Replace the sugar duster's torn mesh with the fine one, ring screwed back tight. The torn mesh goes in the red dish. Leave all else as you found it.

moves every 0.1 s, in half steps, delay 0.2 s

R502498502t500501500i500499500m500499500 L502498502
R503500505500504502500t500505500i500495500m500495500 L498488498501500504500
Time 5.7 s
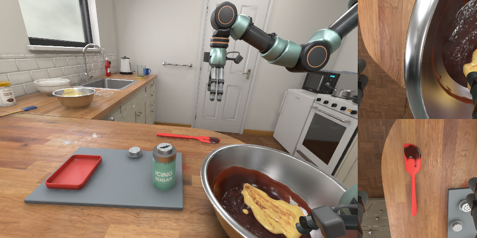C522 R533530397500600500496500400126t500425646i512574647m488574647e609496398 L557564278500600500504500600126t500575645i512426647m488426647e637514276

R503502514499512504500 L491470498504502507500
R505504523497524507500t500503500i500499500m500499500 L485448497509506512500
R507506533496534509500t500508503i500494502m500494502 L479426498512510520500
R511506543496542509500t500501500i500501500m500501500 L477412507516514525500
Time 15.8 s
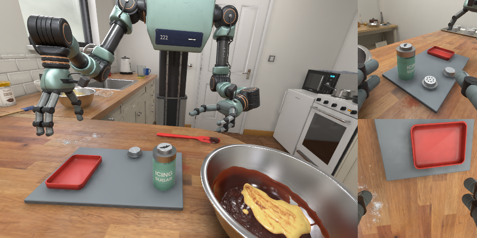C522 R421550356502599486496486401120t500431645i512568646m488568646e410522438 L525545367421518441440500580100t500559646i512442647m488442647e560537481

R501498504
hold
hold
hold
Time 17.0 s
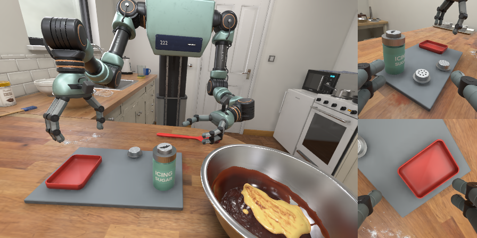C522 R437551349505599486446491416092t500444646i512553647m488553647e428526427 L518556367417518448446496584086t500553646i512450647m488450647e555540476

R601470466510598490500t500501500i500496500m500496500 L474518493508510500500t500492500i500507500m500507500
R600470471511598492500t500511500i500487499m500487499 L481514479t500498500i500502500m500502500
R603474474511600494500t500502500i500499500m500499500 L485510460496494499500i500498500m500498500
R604484478512600498500t500505500i500497500m500497500 L487506448491486498500
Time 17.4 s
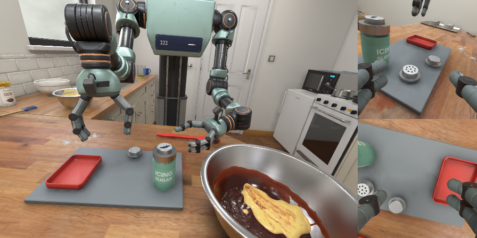C522 R461546339506599491402504482078t500451646i512546647m488546647e447518417 L509563366410518459457488590079t500550646i512454647m488454647e553539469

R601496485512596499500t500498500i500505501m500505501 L490504445489482494500
R596506492511590502500 L496502450488480492500i500499500m500499500
R576510500507572505500i500503500m500503500 L498500460491484494500
R548510506503548505500 L499500474493488495500
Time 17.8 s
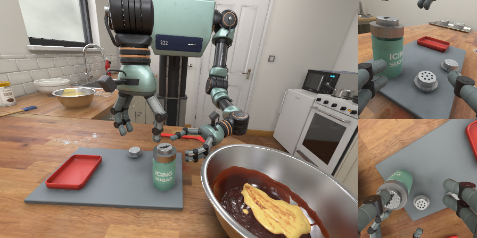C522 R481542334504600496411505545069t500455646i512542646m488542646e462505411 L507565357413518454452492587079t500549646i512452647m488452647e551536462

R522506508500524502500 L499498488
R507500505
R498498502500502498500
hold
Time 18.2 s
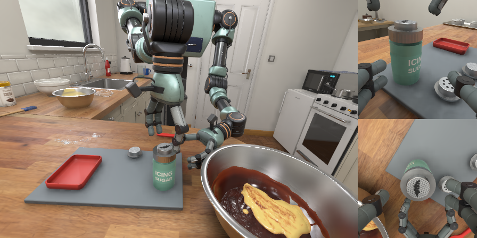C522 R495545334499600500441500581074t500454646i512545647m488545647e469497409 L507566349419518443442500582080t500549646i512452647m488452647e549535459

hold
hold
hold
R497496507
hold
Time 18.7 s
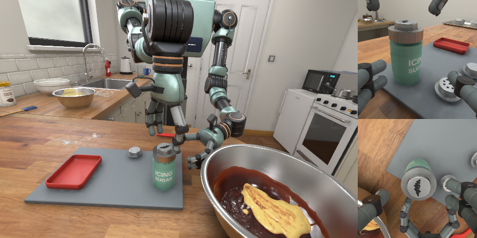C522 R495545334500600500441500581074t500454646i512545647m488545647e469497409 L507566349420518443442500582080t500549646i512452647m488452647e549535459

hold
hold
R499504504 L490502490
R499512504 L481506477
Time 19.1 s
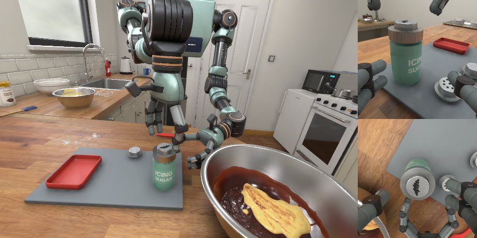C522 R495545334500600500441500581074t500454646i512545647m488545647e469497409 L507566349420518443442500582080t500549646i512452647m488452647e549535459

R498522502 L470506465
R500526500t500503500i500497500m500497500 L465508460t500497500i500502500m500502500
R500528502t500506500i500495500m500495500 L467506462t500495500i500504500m500504500
R499526504t500502500i500497500m500497500 L475504468t500497500i500503500m500503500
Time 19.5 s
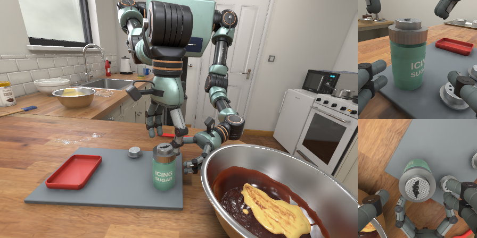C522 R495547334500600500441500581074t500454646i512545647m488545647e469498409 L503567344419517443442500582080t500549646i512452647m488452647e548532453

R499520504t500509500i500490500m500490500 L481502477t500491500i500510500m500510500
R499514504t500512500i500488500m500488500 L487502484t500491500i500512500m500512500
Ri500488500m500488500 L492500493t500492500i500512500m500512500
Rt500506498i500496499m500496499 Lt500489500i500512500m500512500
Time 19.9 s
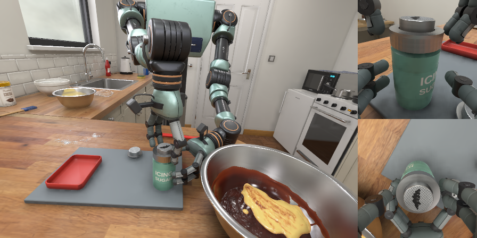C522 R495553334500600500441500581065t500458646i512540647m488540647e468499409 L497569336419518443442500582071t500544646i512456647m488456647e547526443

Rt500517495i500488497m500488497 Lt500497500i500502500m500502500
Rt500529490i500478494m500478494 Lt500488497i500509498m500509498
Rt500532489i500475493m500475493 Lt500475492i500518495m500519495
Rt500533487i500472492m500472492 Lt500467487i500526492m500526492
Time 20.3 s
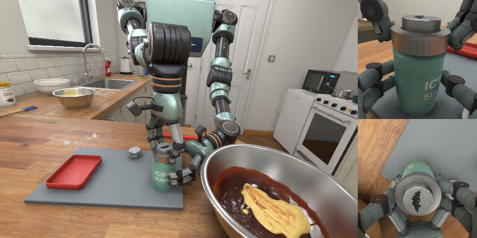C522 R495554334500600500441500581051t500466645i512534646m488534646e468499410 L497569335420518443442500582054t500536646i512466647m488465647e547524440

Rt500533488 Lt500468488
R501496504500498500500 Lt500466487i500528492m500528492
Rt500532488
Lt500467488
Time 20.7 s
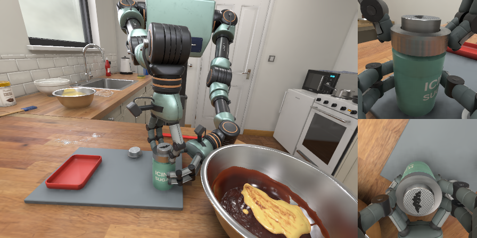C522 R495554334500600500442500581049t500467645i512533646m488533646e468499409 L496569335420518443442500582051t500534645i512466646m488466646e547524440

hold
hold
hold
L499494506
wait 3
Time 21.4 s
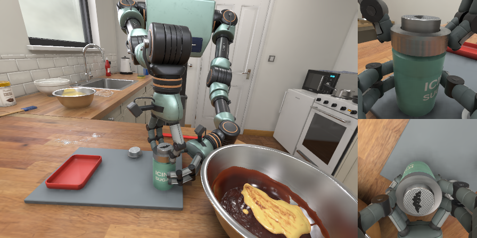C522 R495554334500600500441500581049t500467645i512533646m488533646e468498409 L497569335420518443442500582051t500534645i512466646m488466646e547524441

R499496504500478500500
R501496504498450500500
R501496504498420498500
R501496504500398498500
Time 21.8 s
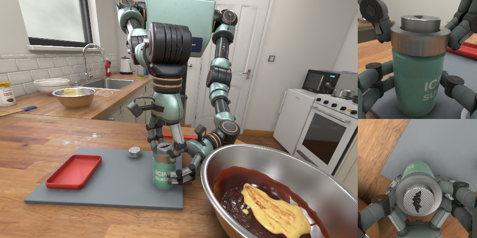C522 R495554334500600501440499580049t500467645i512533646m488533646e468498409 L496569335420518443442500582051t500534645i512466646m488466646e547524441

R499496504500388500500
R499496504500386500500
R499496504500384500500
R499496504500386498500
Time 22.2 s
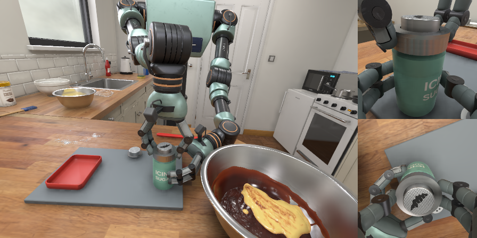C522 R495554334500600500404500529049t500467645i512533646m488533646e469499410 L496569335420518443442500582051t500534645i512466646m488466646e547524441

R499496504500386498500
R499496504500386500500
R499496504500384500500
R499496504500384500500 L499496504498500500500
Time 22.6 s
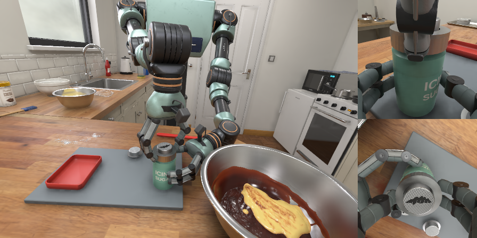C522 R495554334500600500421500439049t500467645i512533646m488533646e469499410 L496569335420518443442500582051t500534645i512466646m488466646e547524441

R499496504500384498500
R499496504500386498500
R496496503500384500500
R498496502500384500500
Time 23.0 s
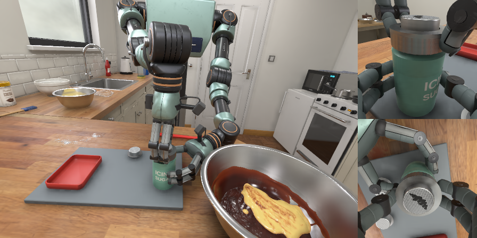C522 R495554335500600500493500400049t500467645i512533646m488533646e469500410 L496569335420517443442500582051t500534645i512466646m488466646e547524441

R498496502500384500500
R498496502500386500500
R498496502500384500500
R498496502500384500500
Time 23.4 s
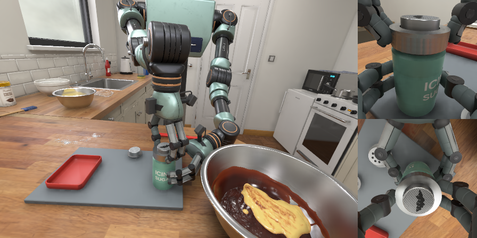C522 R495554335500600500570500429049t500467645i512533646m488533646e468500410 L496569335420517443442499581051t500534645i512466646m488466646e547524441

R498496502500384498500
R500496502500386498500
R500496502498384500500
R500496502498386500500
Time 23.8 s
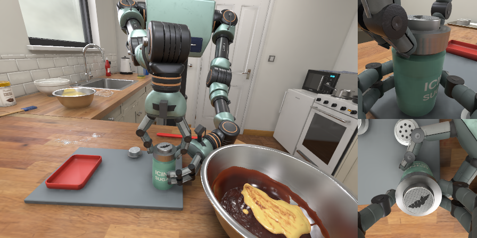C522 R495554334500600500600500506049t500467645i512533646m488533646e468499410 L496569335420517443442500582051t500534645i512466646m488466646e547524441

R500496502500386500500
R500496502500384500500
R500496502500386500500t500528491i500476494m500476494
R500496502498408500500t500512497i500490498m500490498
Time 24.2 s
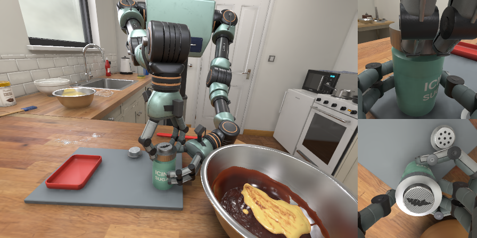C522 R495554334500600500562500578049t500467645i512533646m488533646e468499410 L496569335420517443442500582051t500534645i512466646m488466646e547524441

R501496504498440500500t500499500i500501500m500501500
R501498504500470500500t500498500i500501500m500501500
Rt500497500i500502500m500502500
R498498502500516500500t500496500i500503500m500503500
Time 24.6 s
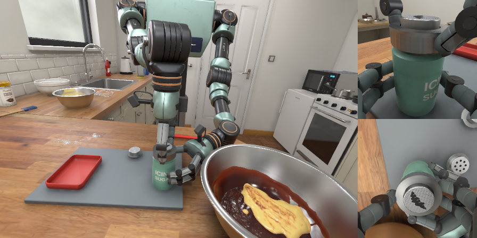C522 R495553334500600500505500600050t500467645i512534646m488534646e468499410 L496569335420517443442500581051t500534645i512466646m488466646e547524441

R499498504498542500500t500494500i500504500m500505500
R497498505498574500500i500504500
R497498507500598500500m500502500
R497496505500610500500i500501500
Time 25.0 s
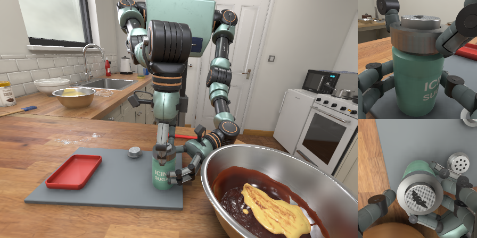C522 R495553334500600500511500599059t500462645i512539646m488538646e468498409 L496569335420517443442500582051t500534645i512466646m488466646e547524441

R499496504500616500500
R499498504500614500500i500499500
R499498506500612500500
R497498507500614500500
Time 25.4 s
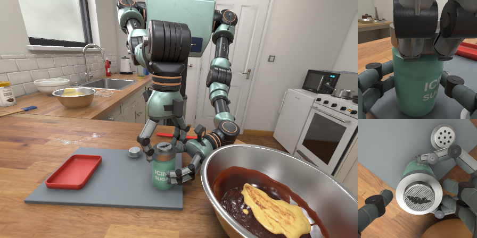C522 R495553334500600500578500563064t500459645i512541646m488540646e468499410 L496569335420517443442500582051t500534645i512466646m488466646e547524441

R499498506500612500500
R499498504500616500500
R499496504500614500500
R499496504498614500500
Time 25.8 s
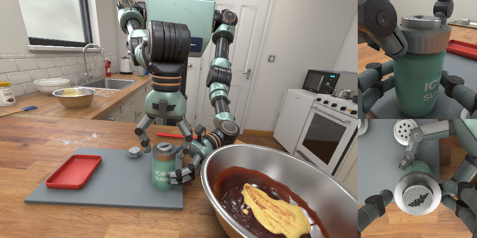C522 R495554334500600500600500494064t500459645i512540646m488540646e468499410 L496569335420517443442500582051t500534645i512466646m488466646e547524441

R501498506498612500500
R501498506500612500500
R501496504500612500500
R501496504500616500500
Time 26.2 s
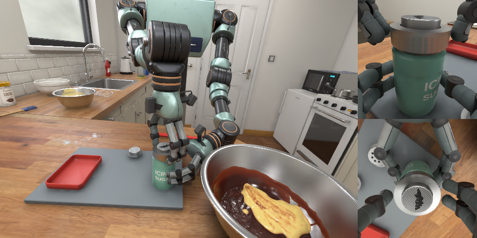C522 R495554334500600500553500415064t500459645i512540646m488540646e469500410 L496569335420517443442500582051t500534645i512466646m488466646e547524441

R501498504500616500500 L501496504
R501498504500616500500
R500496502498614500500
R500496502498610500500t500503500i500497500m500497500
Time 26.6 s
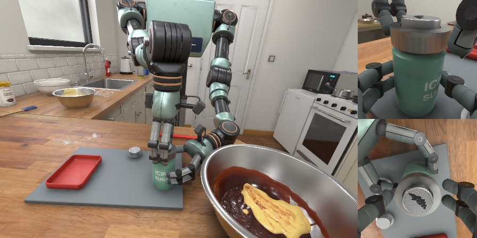C522 R495553335500600500483500401064t500459645i512540646m488540646e469499410 L496569335420517443442500582051t500534645i512466646m488466646e547524441

R499498504500586500500t500512500i500488500m500488500
R499498504500556500500t500507500i500495500m500495500
R499498504500528500500t500501500i500498500
R499496504500506500500t500507499i500495499m500494499
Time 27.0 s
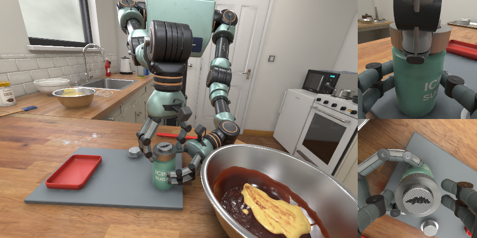C522 R495553334500600500414500450057t500462645i512537647m488537647e469499410 L496569335420517443442500582051t500534645i512466646m488466646e547524441

R499496504500480500500t500521495i500484497m500483497
R499496504500454500500t500532489i500475493m500474493
R499498504500424500500t500533488i500474493m500473493
R499496504500400500500t500534487i500473492m500472492
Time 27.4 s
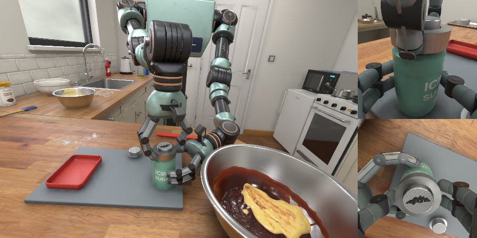C522 R495553334500600500411500455051t500466645i512533646m488534646e469499410 L496569335420517443442500582051t500534645i512467646m488466646e547524441

R497496505500388498500t500533488
R497496505500388498500
R497496505500384500500
R498496502498386500500
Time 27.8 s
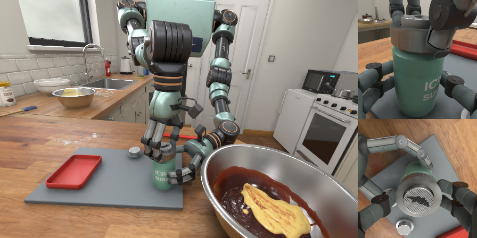C522 R495553335500600500448500414049t500467645i512533646m488533646e469499410 L496569335420517443442500582051t500534645i512466646m488466646e547524441

R498496502500384500500
R498496502500386500500
R498496502500384500500
R498496502500384500500
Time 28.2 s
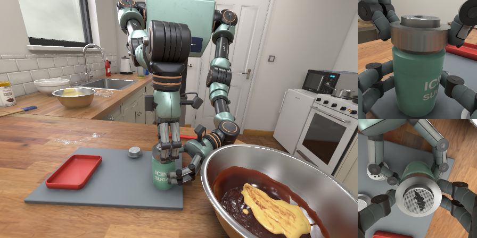C522 R495553335500600500540500408049t500467645i512532646m488533646e469500410 L496569335420517443442500581051t500534645i512466646m488466646e547524441

R498496502500386500500
R498496502500384498500
R498496502500384498500
R498496502500386500500
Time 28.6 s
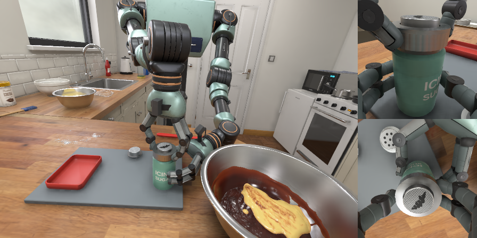C522 R495553334500600500595500468049t500467645i512532646m488533646e468499410 L496569335420517443442499581051t500534645i512466646m488466646e547524441

R500496502498384500500
R500496502498384500500
R500496502500386500500
R500496502500386500500
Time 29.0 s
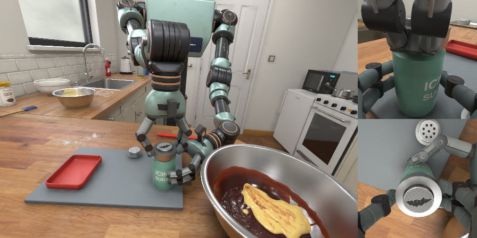C522 R495553334500600500586500551049t500467645i512532646m488533646e468500410 L496569335420517443442500581051t500534645i512466646m488466646e547524441

R500496502500392500500
R501492504500418500500
R501486504498448500500
R501488504498474500500
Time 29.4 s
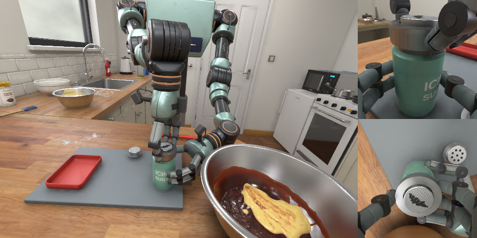C522 R495553334500600500520500598049t500467645i512532646m488533646e468499409 L496569335420517443442500582051t500534645i512466646m488466646e547524441

R499494504500492500500
hold
R499498504
R499496504
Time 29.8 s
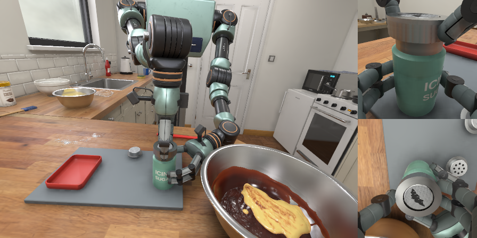C522 R495551334500600500496500600049t500467645i512532646m488533646e469499409 L496569335420517443442500582051t500534645i512466646m488466646e547524441

R499482504
R497466505
R484462503
R466470503500502500500
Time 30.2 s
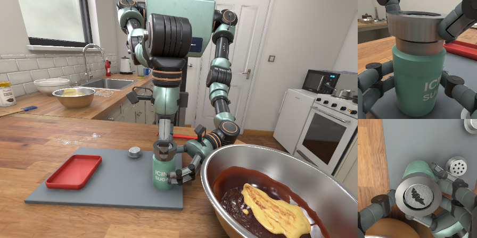C522 R495550334500600500496500600049t500467645i512532646m488533646e469498409 L496569335420517443442500582051t500534645i512466646m488466646e547524441

R446482503500504500500
R433492502500506500500
R435510501500506500500
R447530501500506500500
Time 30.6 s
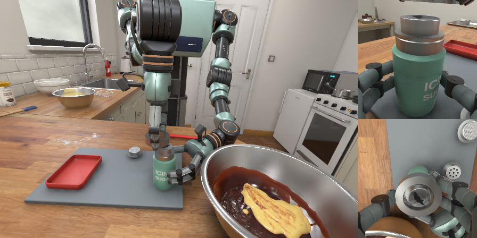C522 R490545334500600500497500600049t500467645i512532646m488533646e466501409 L496569335420517443442500582051t500534645i512466646m488466646e547524441

R460558502500508500500
R470578502500510500500
R480590504500510500500
R488588502500508500500
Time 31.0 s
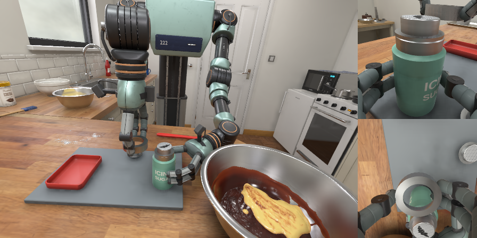C522 R477551333500600500503500600049t500467645i512532646m488533646e459506410 L496569335420517443442500582051t500534645i512466646m488466646e547524441

R493576504500506500500
R496558503
R499538504
R501520504
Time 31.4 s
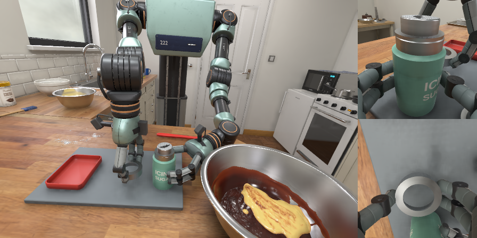C522 R474568333500600501509499600049t500467645i512532646m488533646e456508411 L496569335420517443442500582051t500534645i512466646m488466646e547524441

R501508504
hold
hold
hold
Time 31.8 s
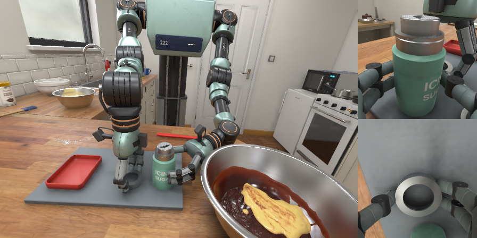C522 R473576333500600500509500600049t500467645i512532646m488533646e456507411 L496569335420517443442500582051t500534645i512466646m488466646e547524441

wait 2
Rt500518495i500486497m500486497
Rt500501500i500499500m500499500
Rt500499500i500501500m500501500
Rt500498500i500503500m500503500
Rt500498500i500503500m500503500
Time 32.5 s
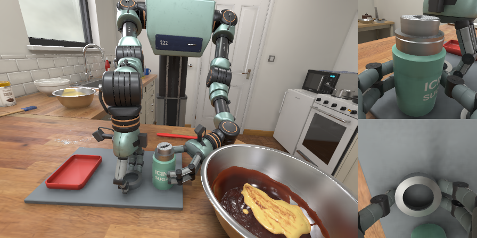C522 R473576333500600500509500600051t500465645i512533646m488534646e456507411 L496569335420517443442500582051t500534645i512466646m488466646e547524441

hold
Ri500502500m500502500
Rm500502500
R501486504t500496500i500504500m500506500
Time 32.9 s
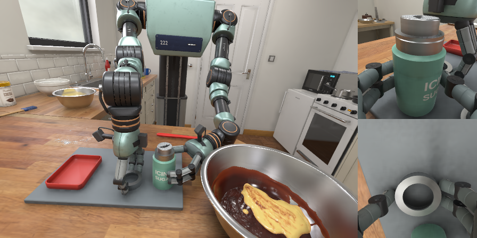C522 R473576333500600500509500600056t500463645i512536646m488536646e456507411 L496569335420517443442500582051t500534645i512466646m488466646e547524441

R501468504m500506500
R501442504m500503500
R503418505t500498500i500502500
R513402505t500505500i500495500m500495500
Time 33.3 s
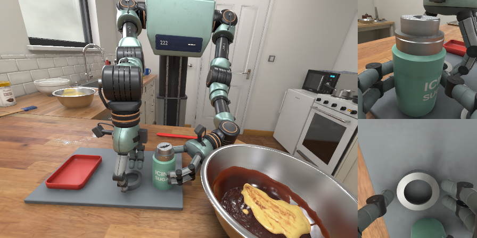C522 R473572333500600500509500600063t500460645i512539646m488541646e456508411 L496569335420517443442500582051t500534645i512466646m488466646e547524441

R526396505
R540408504m500495500
R554426505t500504500i500496500m500495500
R564452505t500500501i500500501m500499500
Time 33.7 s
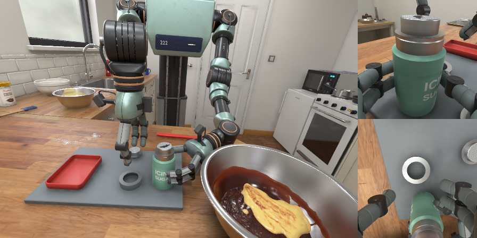C522 R477552333500600500509500600056t500463645i512536646m488538646e458507411 L496569335420517443442500582051t500534645i512466646m488466646e547524441

R569476506t500504500i500497500m500497500
R560500506500498500500t500501500i500498500m500497500
R542522505t500504500i500497500
R519532504t500503500i500497500m500497500
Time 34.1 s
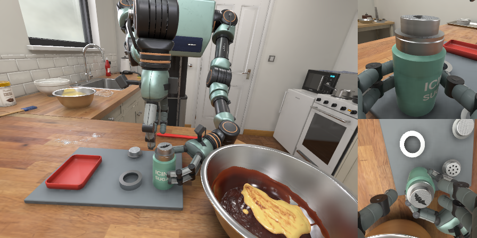C522 R491544334500600500509500600051t500466645i512534647m488535646e466500409 L496569335420517443442500582051t500534645i512466646m488466646e547524441

R505530505t500511500i500489500m500490500
R499520504t500512500i500488500m500488500
R499510504t500510500i500489500m500488500
Rt500502500i500498500m500495500
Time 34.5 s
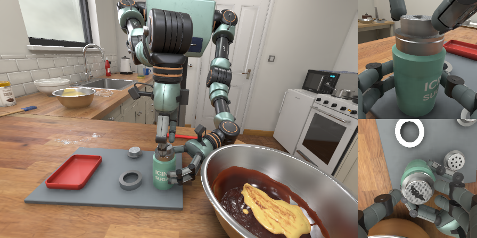C522 R495550334500600500508500600037t500473645i512527647m488528647e469498409 L496569335420517443442500582051t500534645i512466646m488466646e547524441

Rt500503499i500497499m500499499
Rt500507497i500494498m500497498
Rt500512496i500491497m500493498
Rt500512496i500490497m500492498
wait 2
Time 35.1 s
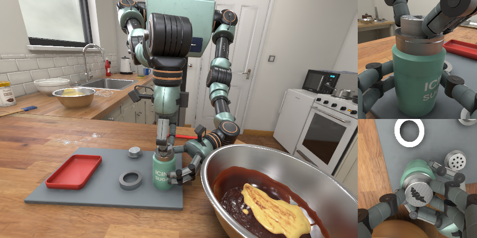C522 R495551334500600500508500600028t500477645i512523647m488523646e469499409 L496569335420517443442500582051t500534645i512466646m488466646e547524441

R497480505
R491466504
R473464506498502500500
R451474508
R424488510500504500500
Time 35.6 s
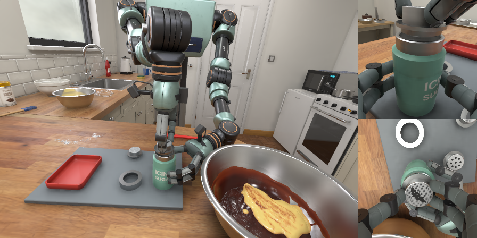C522 R495548334500600500508500600028t500478645i512523647m488523646e469499409 L496569335420517443442500582051t500534645i512466646m488466646e547524441

R404496510502506500500
R394504512502508500500
R392508512500510500500
R392516512500510500500
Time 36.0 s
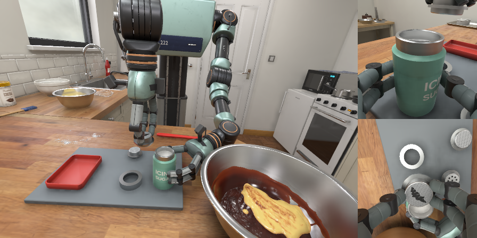C522 R480545335500600500512500599028t500478645i512523647m488523646e461506411 L496569335420517443442500582051t500534645i512466646m488466646e547524441

R396522512500508500500
R400532513500508502500
R404544512500510502500
R420558509500510500500
